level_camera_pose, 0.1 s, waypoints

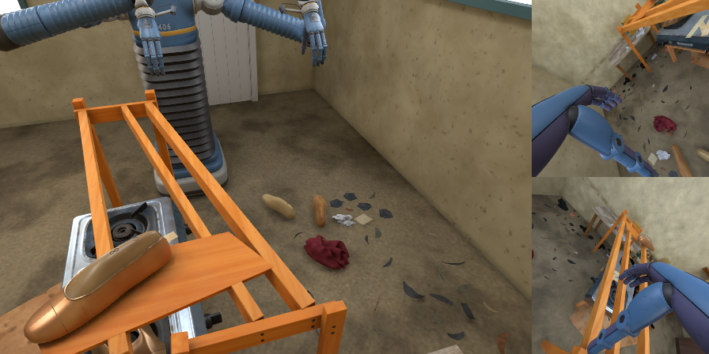R -384 381 1188, 0 100 0, 26 0 -97, 116, tips 15 -27 139, 23 111 142, 6 111 142, -11 111 137. L 159 402 1316, 0 100 0, -26 0 97, 116, tips 15 27 139, 23 -111 142, 6 -111 142, -11 -112 137. Camera 1290, -1 60 80, 100 2 0
R404595547500600500526500403116t500500500i500500500m500500500r500500500 L540600579500600500474500597116t500500500i500500500m500500500r500500500

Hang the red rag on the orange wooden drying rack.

L540606579500600500474500597116
